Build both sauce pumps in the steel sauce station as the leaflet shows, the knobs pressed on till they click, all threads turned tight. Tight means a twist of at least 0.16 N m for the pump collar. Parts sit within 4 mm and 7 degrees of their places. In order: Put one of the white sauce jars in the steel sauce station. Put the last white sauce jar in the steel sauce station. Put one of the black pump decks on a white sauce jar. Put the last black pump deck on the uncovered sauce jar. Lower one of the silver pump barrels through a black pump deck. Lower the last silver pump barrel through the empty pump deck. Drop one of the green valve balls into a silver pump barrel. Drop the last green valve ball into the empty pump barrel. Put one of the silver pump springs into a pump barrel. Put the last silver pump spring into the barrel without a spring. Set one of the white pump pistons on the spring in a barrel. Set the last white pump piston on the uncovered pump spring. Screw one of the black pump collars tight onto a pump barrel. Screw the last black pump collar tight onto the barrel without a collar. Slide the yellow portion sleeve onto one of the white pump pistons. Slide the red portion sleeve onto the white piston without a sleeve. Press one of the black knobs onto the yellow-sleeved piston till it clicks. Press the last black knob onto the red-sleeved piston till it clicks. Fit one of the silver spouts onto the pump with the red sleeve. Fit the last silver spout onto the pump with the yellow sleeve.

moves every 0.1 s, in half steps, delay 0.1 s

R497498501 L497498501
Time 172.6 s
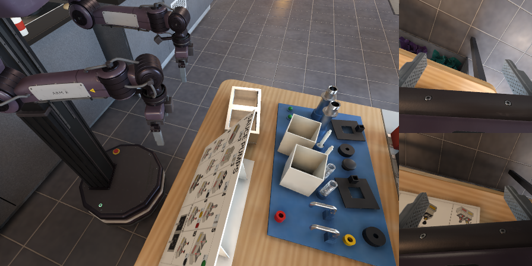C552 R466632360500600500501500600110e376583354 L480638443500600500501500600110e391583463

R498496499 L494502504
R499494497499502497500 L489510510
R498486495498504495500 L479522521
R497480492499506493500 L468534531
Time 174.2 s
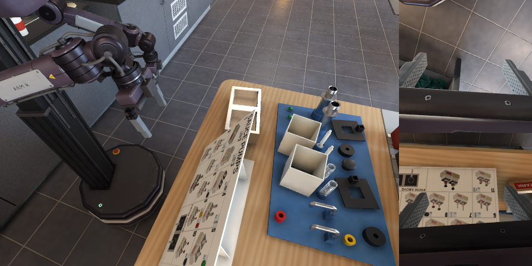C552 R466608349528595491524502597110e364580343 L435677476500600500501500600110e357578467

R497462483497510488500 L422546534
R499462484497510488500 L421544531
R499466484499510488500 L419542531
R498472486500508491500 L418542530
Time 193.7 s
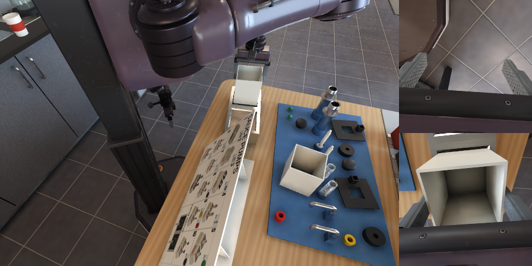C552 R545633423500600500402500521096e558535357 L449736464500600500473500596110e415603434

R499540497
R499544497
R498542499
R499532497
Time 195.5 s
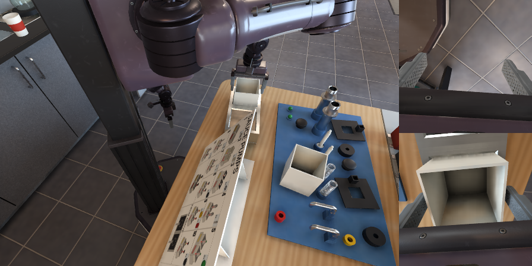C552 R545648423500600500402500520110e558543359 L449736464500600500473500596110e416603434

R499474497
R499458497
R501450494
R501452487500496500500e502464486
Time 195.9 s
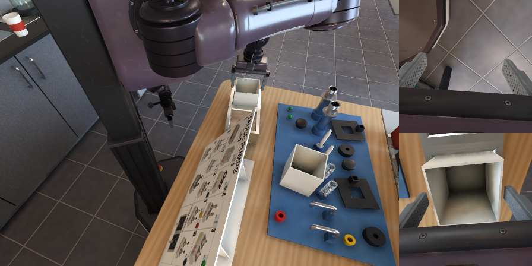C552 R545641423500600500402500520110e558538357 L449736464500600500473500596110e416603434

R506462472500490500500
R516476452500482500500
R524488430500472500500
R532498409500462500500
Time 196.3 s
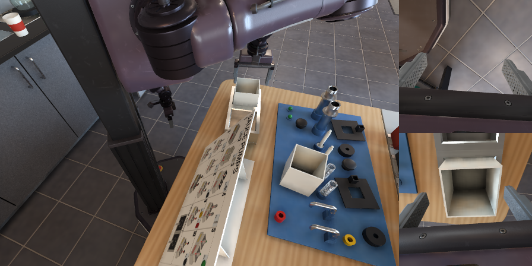C552 R547634415500600500400500510110e561532348 L449736464500600500473500596110e415604433

R535500397500458500500e509474409
R537498394500456500500e502470406
R536498391498456499500e495474407
R535500393498456499500e488478408
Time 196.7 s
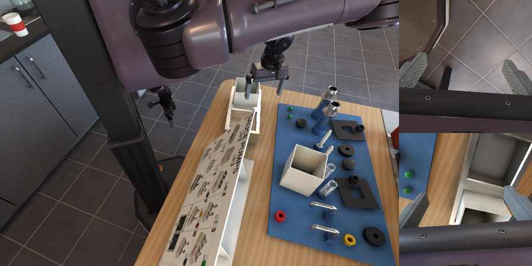C552 R556634393500600500403500477110e562526327 L449736464500600500473500596110e416603434

R537498394500456500500e481480409
R538498392500454500500e475494398
R537498394500454500500e471520393
R537500394498456499500e464530397
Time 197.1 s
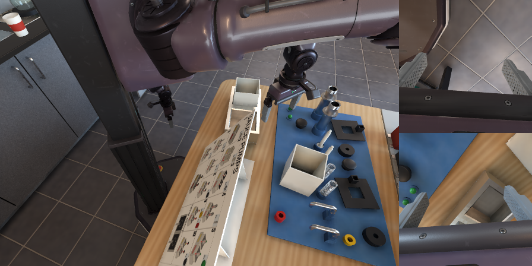C552 R565634370500600500416500446110e557526304 L449736464500600500473500596110e416603434

R538500392498456499500e456534402
R537500394498454499500e451534411
R533500403498458499500e454524430
R528498416500466500500
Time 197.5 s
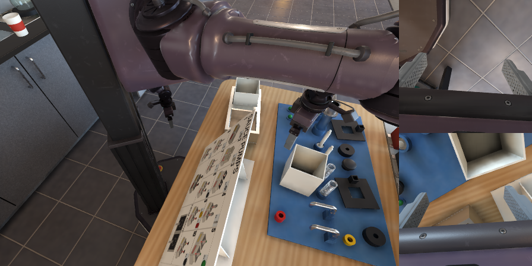C552 R574634347500600500439500421110e546532284 L449736464500600500473500596110e416603434

R520498439500474500500
R513498462498482499500
R507498481498490499500
R502498492
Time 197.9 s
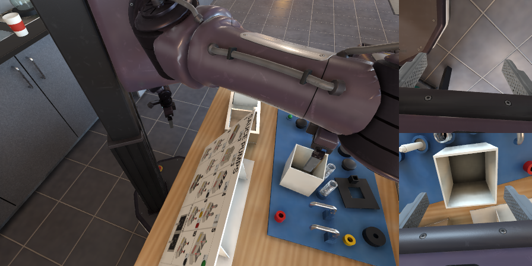C552 R578634335500600500453500412110e542533279 L449736464500600500473500596110e416603434

R498498499
hold
hold
hold
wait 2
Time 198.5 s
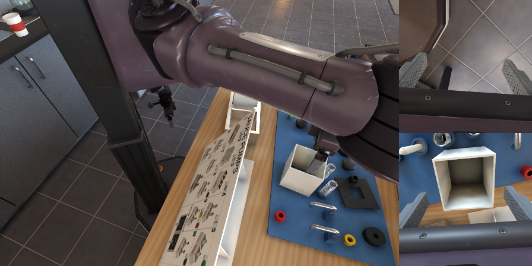C552 R578634334500600500454500411110e542533279 L449736464500600500473500596110e416603434

R499498502
hold
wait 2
R496510500
R496524500e504520502
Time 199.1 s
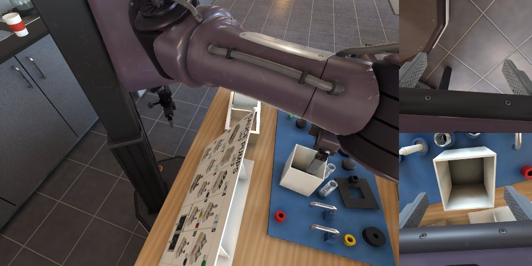C552 R578635334500600500454500411110e542533279 L449736464500600500473500596110e416603434

R496538500e508526506
R498546499e507528503
R498544499e505530503 L500500500
R497536501
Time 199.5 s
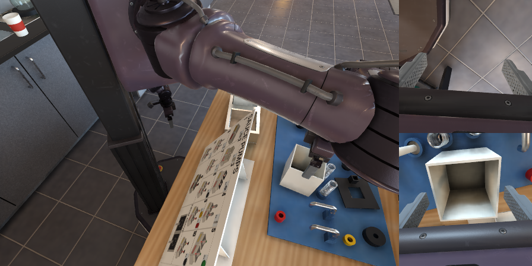C552 R578644334500600500454500411110e543539280 L449736464500600500473500596110e416603434

R497526501
R497518501
R499508502
hold
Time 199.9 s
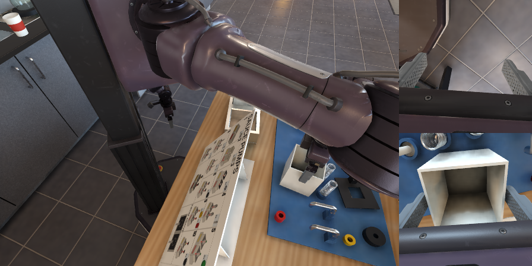C552 R578649334500600500454500411110e544541281 L449736464500600500473500596110e416603434

hold
R497498501500500500478
hold
hold
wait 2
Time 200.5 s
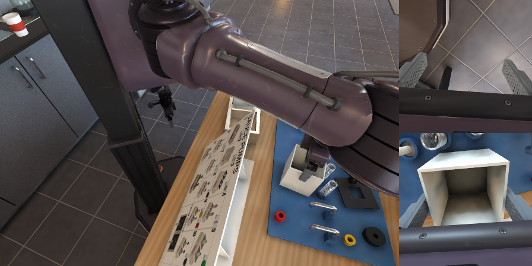C552 R578649334500600500454500411096e544541281 L449736464500600500473500596110e416603434

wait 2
R498490499
R498478499
R497456501
R497438501
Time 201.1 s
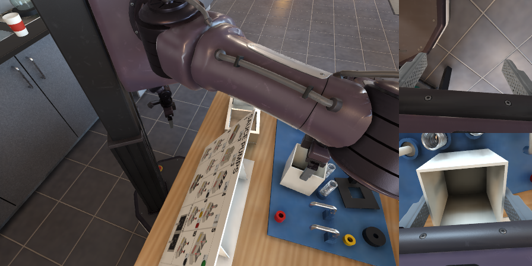C552 R578646334500600500454500411096e543540279 L449736464500600500473500596110e416603434

R497422501
R496416503
R496426505500498500500
R493442510500492500500
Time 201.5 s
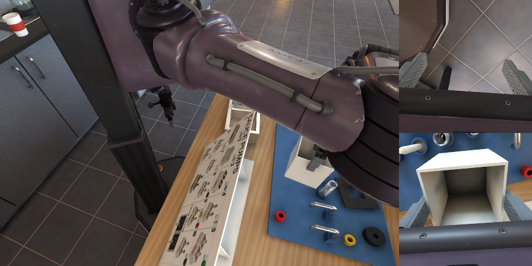C552 R578629334500600500454500411096e539536276 L449736464500600500473500596110e416603434

R482462525499478502500e508482511
R471480544500462500500e516480518
R456494565500442500500
R441500583500424500500
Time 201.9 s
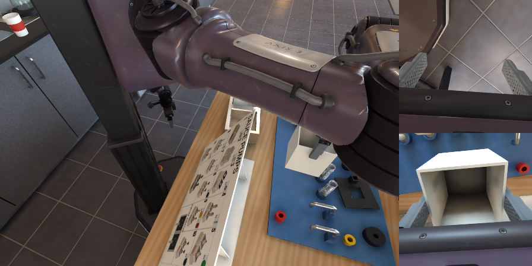C552 R573623341500600500475500403096e543532280 L449736464500600500473500596110e415603434

R434506593500416500500
R432508598500412500500
R430512597500410500500
R430512597500410500500e552490597
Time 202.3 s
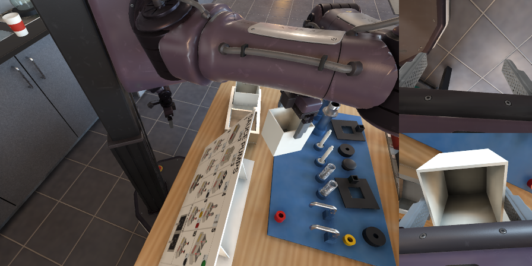C552 R559625361500600499539499408096e554531296 L449736464500600500473500596110e415603434

R430514597502412501500e545488607
R433512595502414501500e536496612
R441510583500424500500e526502605
R451508566500438500500e515500585
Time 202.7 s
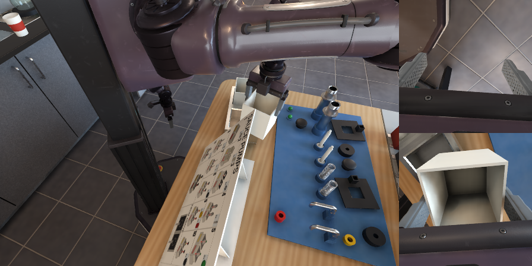C552 R544628382500600500588500452096e562529320 L449736464500600500473500596110e416603434

R466506544502458501500
R479502526502476501500
R490500511502488501500
hold
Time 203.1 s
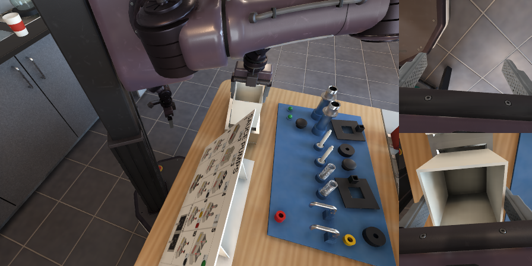C552 R538629391500600500598500478096e562529329 L449736464500600500473500596110e416603434

hold
hold
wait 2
R499498497
R500498496
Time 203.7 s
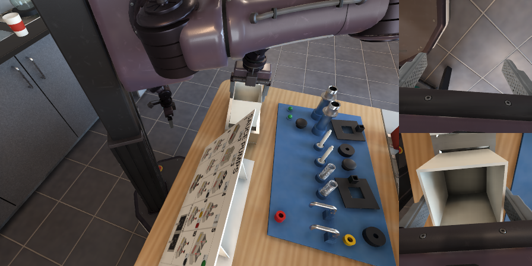C552 R538629391500600500598501480096e562530329 L449736464500600500473500596110e416603434

hold
hold
hold
R498508499
R498518499
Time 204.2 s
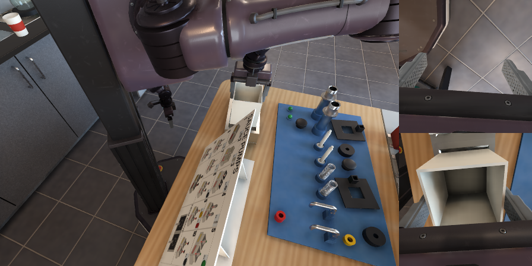C552 R538630391500600500598500479096e562530329 L449736464500600500473500596110e416603434

R498522499
R499520497
R499522497499500497500
R498526499
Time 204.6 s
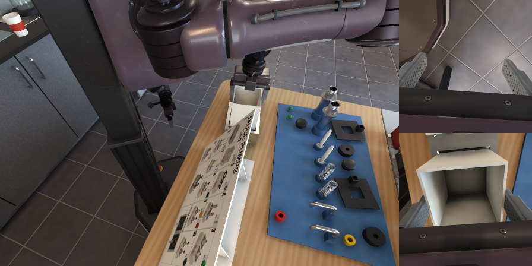C552 R538635391500600500598500479096e563533330 L449736464500600500473500596110e416603434

R498532499
R499540497
R499538497
R499532497
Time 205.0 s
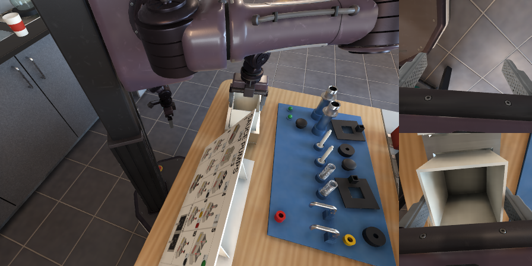C552 R538642391500600500598499479096e563537332 L449736464500600500473500596110e416603434

R498522499
R498516499
R499508497
hold
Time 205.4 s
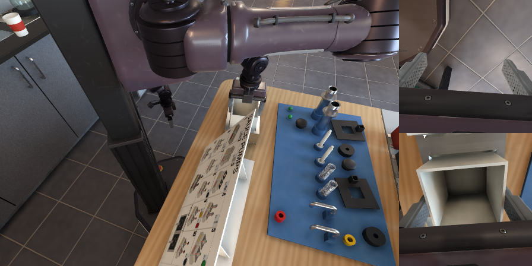C552 R538648391501600500598499479096e563541333 L449736464500600500473500596110e416603434

R499500497500500500500
hold
R496500498500500500514
hold
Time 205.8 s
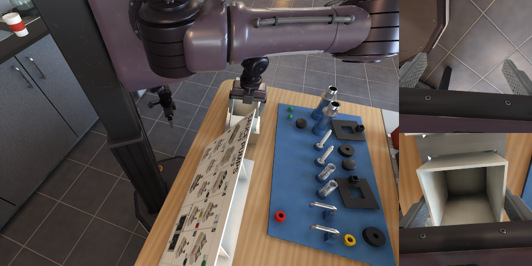C552 R538648391500600500598500479096e563541333 L449736464500600500473500596110e416603434

hold
hold
hold
hold
R501498498
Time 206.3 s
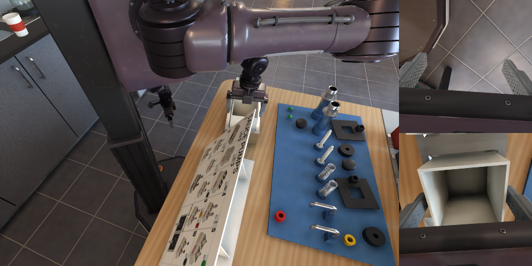C552 R538648391500600500598500479110e563541333 L449736464500600500473500596110e416603434

R501488498
R501476498
R498460499
R499450497
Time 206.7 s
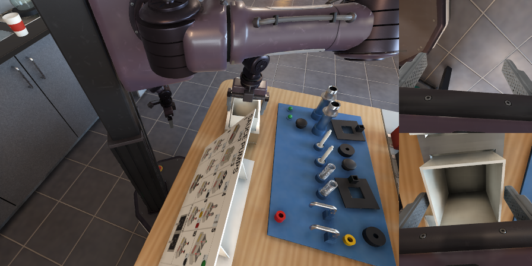C552 R538645391500600500598500479110e563540332 L449736464500600500473500596110e416603434

R503456495
R509470491
R525486479500498500500
R544496463e494484455
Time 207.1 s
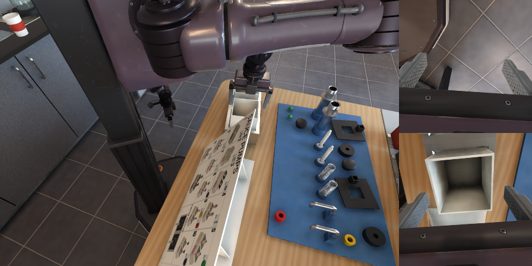C552 R541636389500600500598500480110e563534327 L449736464500600500473500596110e416603434

R565500447500496500500
R581498436
R588500431500496500500
R591500428500494500500
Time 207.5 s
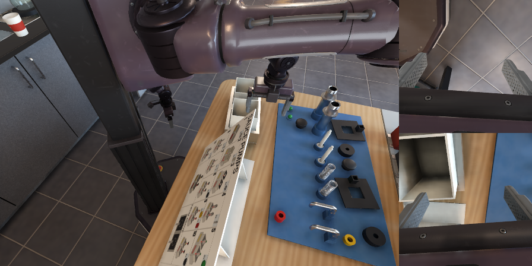C552 R558636376500600500598500483110e560531312 L449736464500600500473500596110e416603434

R591498428500494500500
R591498428498494499500
R591500428498494499500e486490469
R592498431501494498500e488496474
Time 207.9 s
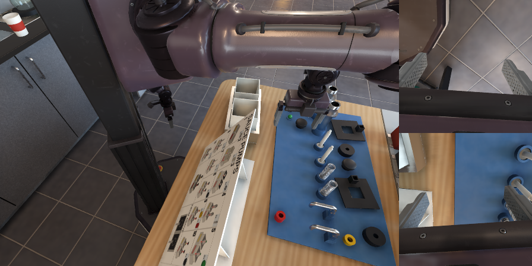C552 R579636361500600500599500487110e556530301 L449736464500600500473500596110e416603434

R592496431501494498500e490512475
R589500427500496500500e495516487
R591502428498496499500e502510501
R592504431499494497500e508520511
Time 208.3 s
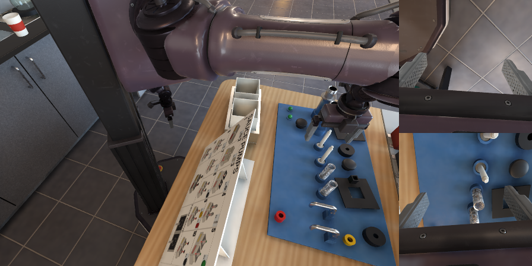C552 R600636345500600500600500491110e555532298 L449736464500600500473500596110e415603434

R589516433500494500500e512528517
R581532436500496500500
R565550451499496497500
R547562465499496497500e515556538
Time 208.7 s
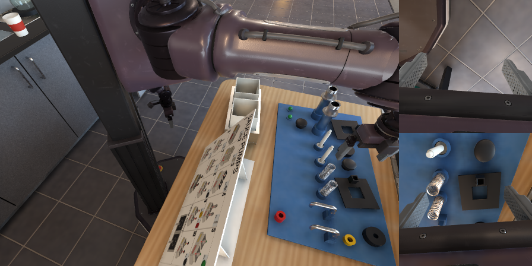C552 R618644332499600500600501495110e558539304 L449736464500600500473500596110e415603434

R525562479
R510554489
R503538499
R497522501
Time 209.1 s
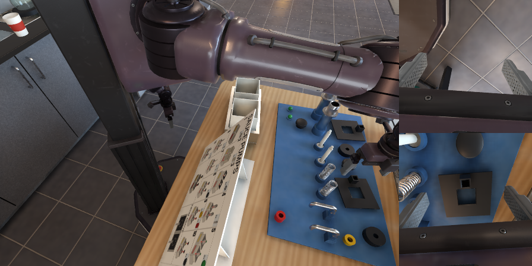C552 R622656329500600500600500496110e560548310 L449736464500600500473500596110e415603434

R497508501
hold
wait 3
R496496503
hold
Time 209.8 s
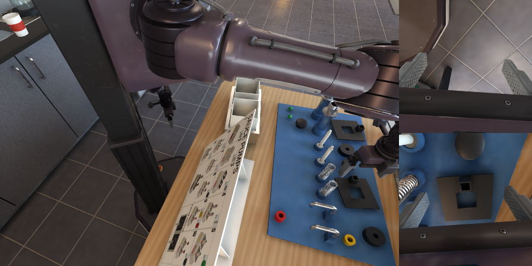C552 R622657329500600500600500496110e560549310 L449736464500600500473500596110e415603434

hold
hold
R497514501500502500460
R497530501500504500460
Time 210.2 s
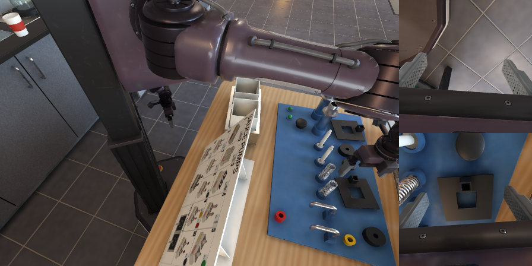C552 R622658329500600500600500495110e560550310 L449736464500600500473500596110e415603434

R497538501500502500460
R499540502
R498534499500500500460
R498522499501500498460
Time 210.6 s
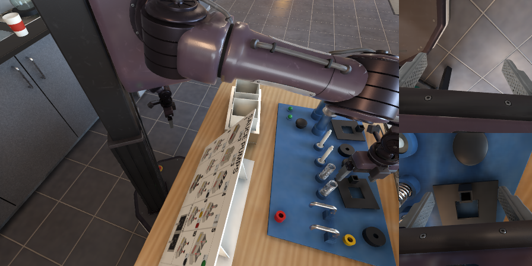C552 R622667329499600500600501494078e560556315 L449736464500600500473500596110e415603434

R498510499501500498464
hold
hold
hold
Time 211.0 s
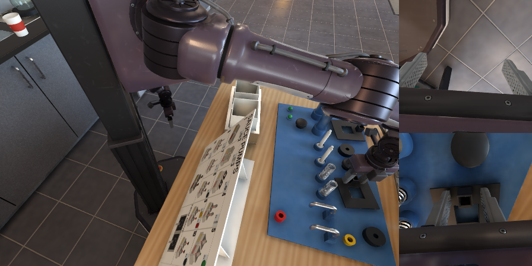C552 R622668329500600500600500494042e560557315 L449736464500600500473500596110e415603434

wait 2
R497498501498500499460
R497498501498500499460
R497498501500500500460
R497498501500502500463
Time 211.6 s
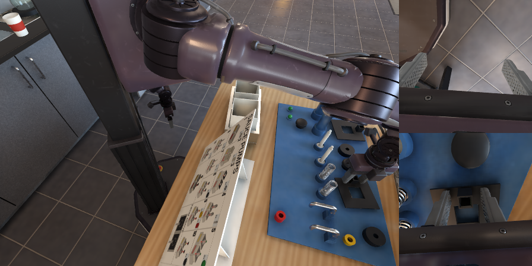C552 R622668329500600500600500494030e560557315 L449736464500600500473500596110e415603434

R496498500
R496498500500500500500
R498492499
R498482499
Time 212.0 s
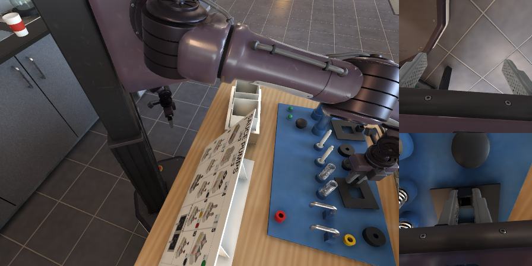C552 R622668329500600500600500494018e560557315 L449736464500600500473500596110e415603434

R498464499
R498444499
R495422502
R489404506500496500500
